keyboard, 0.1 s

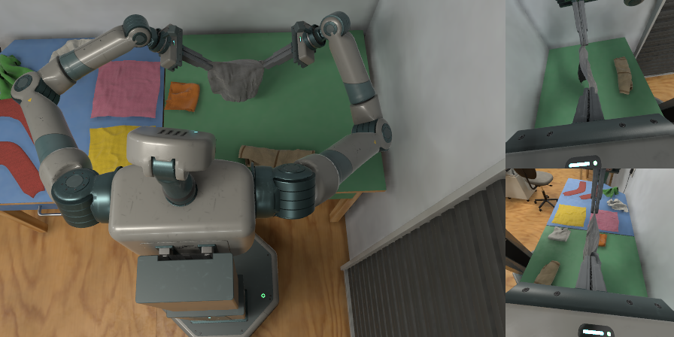R 59 1223 799, -71 70 -3, -2 2 100, 2. L -136 1220 792, 70 71 3, 4 1 -100, 2. Base. Camera 2357, 1 94 34, 100 -1 0

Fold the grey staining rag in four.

R> s1 k5 e6 x2 L> x1
